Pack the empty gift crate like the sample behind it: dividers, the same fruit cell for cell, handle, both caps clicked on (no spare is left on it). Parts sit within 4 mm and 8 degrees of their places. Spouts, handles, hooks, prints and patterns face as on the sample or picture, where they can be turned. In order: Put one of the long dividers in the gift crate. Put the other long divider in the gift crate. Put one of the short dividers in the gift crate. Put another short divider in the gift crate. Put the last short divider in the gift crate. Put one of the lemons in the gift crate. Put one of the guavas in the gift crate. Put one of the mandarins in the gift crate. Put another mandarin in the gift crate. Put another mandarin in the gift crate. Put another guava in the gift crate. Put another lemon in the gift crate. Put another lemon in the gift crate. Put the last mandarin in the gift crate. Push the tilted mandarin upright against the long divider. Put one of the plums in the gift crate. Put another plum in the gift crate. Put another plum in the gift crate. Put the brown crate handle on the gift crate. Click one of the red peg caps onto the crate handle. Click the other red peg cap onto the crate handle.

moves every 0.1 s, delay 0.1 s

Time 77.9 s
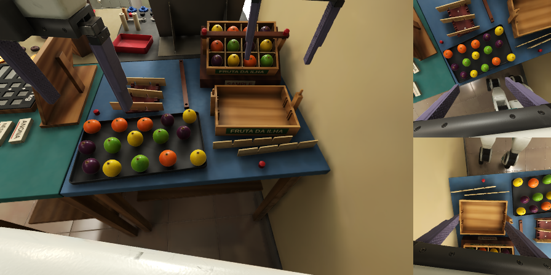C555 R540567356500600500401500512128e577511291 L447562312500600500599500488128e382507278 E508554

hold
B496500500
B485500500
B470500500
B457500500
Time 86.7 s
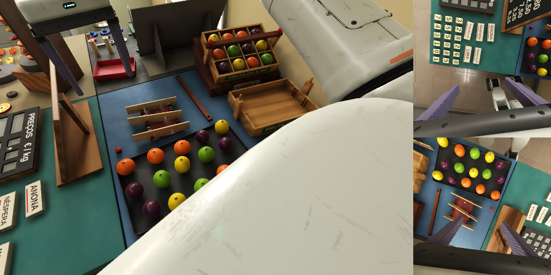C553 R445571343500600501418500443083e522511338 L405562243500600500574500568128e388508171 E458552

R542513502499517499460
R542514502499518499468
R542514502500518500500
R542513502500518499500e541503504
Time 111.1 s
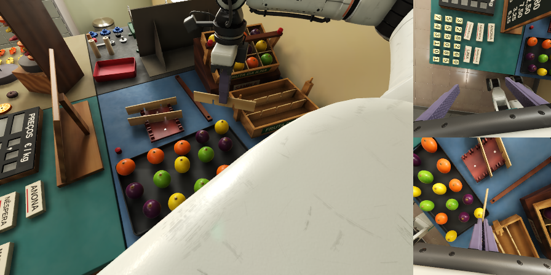C553 R516595360501600499533501594003e588531335 L405562243500600500574500568128e388508171 E458552

R546491518500518499500
R546492520499518499500
R546492521499517499500
R544491523500517498500
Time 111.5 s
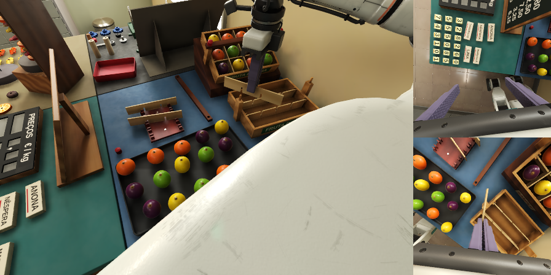C553 R537591368502600497558501582003e599534327 L405562243500600500574500568128e388508171 E458552

R543491524500518498500
R543493525500518499500
R543498526500517499500
R541505525500517499500
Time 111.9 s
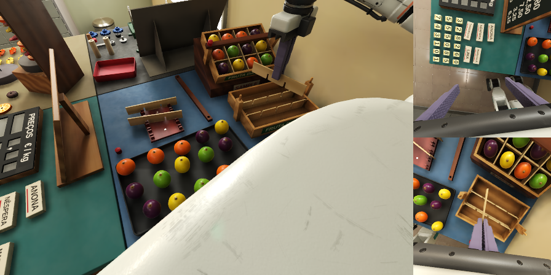C553 R557588379502600496578501563003e602535324 L405562243500600500574500568128e388508171 E458552

R536518522500517499500
R529531518500517499500
R519540512500513499500
R510540506501509499500
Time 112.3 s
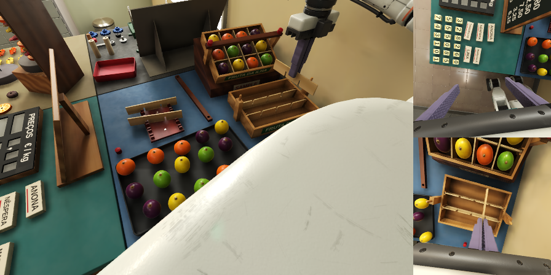C553 R571597388501600494591501540003e602536324 L405562243500600500574500568128e388508171 E458552

R503530502
R501518501501501500500
R500509500
hold
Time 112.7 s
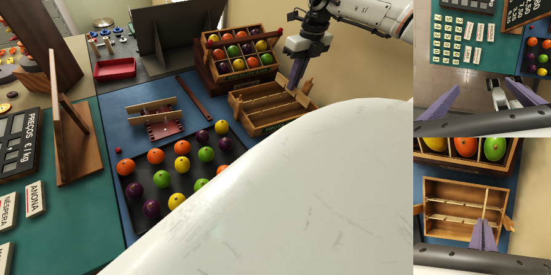C553 R573609389502600495594500535003e602536324 L405562243500600500574500568128e388508171 E458552

hold
hold
R500501500
R500503501
R500505501
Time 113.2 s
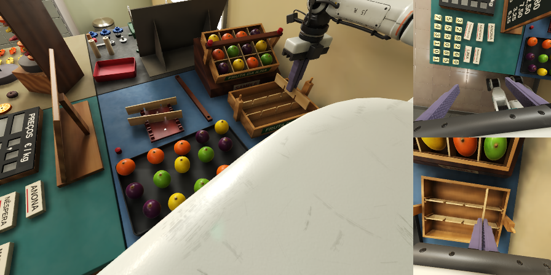C553 R573610389502600495594500535003e602536324 L405562243500600500574500568128e388508171 E458552

R500506500
R500505500
R500504501
R499504502
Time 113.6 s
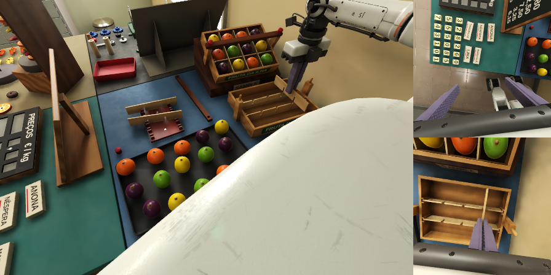C553 R573612389502600495594500535003e602536324 L405562243500600500574500568128e388508171 E458552

R499504502501500500500
R500504501502500501500
R500505500503500501500
R500505500502500501500
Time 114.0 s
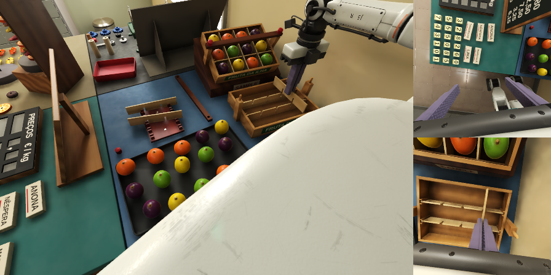C553 R573614390501600497594500535003e603537323 L405562243500600500574500568128e388508171 E458552

R500505500501500501500
R500506500501500501500
R500506500502500500500
R500505500
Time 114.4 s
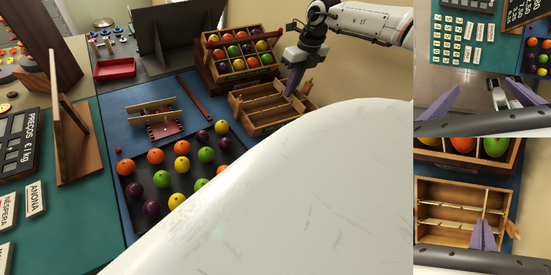C553 R573617390500600499594501535003e604537322 L405562243500600500574500568128e388508171 E458552

R500505500
R500506500
R500506500
R500506500
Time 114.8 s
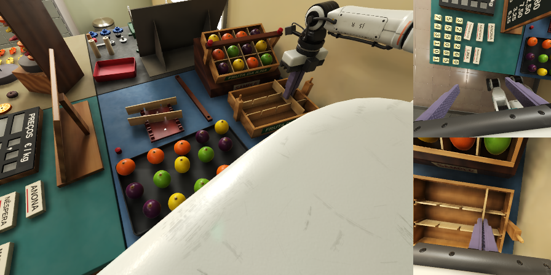C553 R573619390500600500594500535003e604537322 L405562243500600500574500568128e388508171 E458552

R500505500
R500505500
R500505500
R500504500
